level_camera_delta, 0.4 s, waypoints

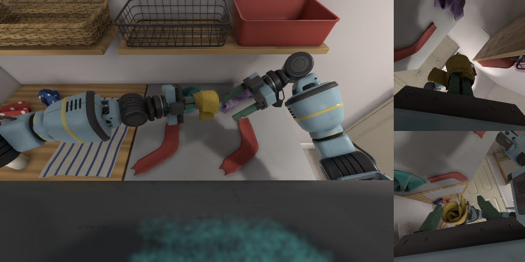R 114 372 348, -82 53 -22, 22 -8 -97, 81. L 18 350 354, 92 17 35, 0 -89 45, 3. Base. Head 0 56. Camera 576, 0 83 56, 100 0 0

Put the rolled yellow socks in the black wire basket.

R499499506518500477506 L500500500500500500497 B500500500 E500499
